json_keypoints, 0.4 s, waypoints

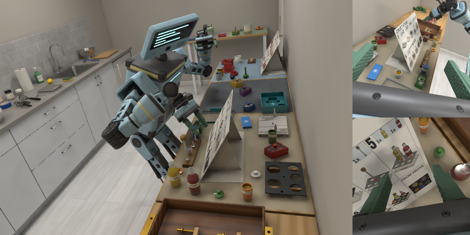R 462 -436 1109, 61 -16 -78, -23 -97 1, 64. L 287 255 1277, 41 -89 -20, -91 -42 -1, 110. Base. Camera 856 -1343 1682, -43 78 -45, 90 40 -17
{"right": {"points": [389.2, -417.5, 1202.5, 472.0, -395.5, 1108.5, 452.3, -477.2, 1109.6]}, "left": {"points": [237.2, 361.5, 1300.9, 227.8, 227.6, 1276.3, 345.8, 282.1, 1278.1]}, "base": [0.0, 0.0, 0.000]}

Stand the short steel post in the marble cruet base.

{"right": {"points": [388.4, -419.2, 1202.5, 471.3, -397.0, 1108.7, 451.6, -478.7, 1109.6]}, "left": {"points": [236.1, 359.2, 1301.9, 226.8, 225.3, 1277.1, 344.8, 279.8, 1279.1]}, "base": [-14.5, -43.3, -0.030]}
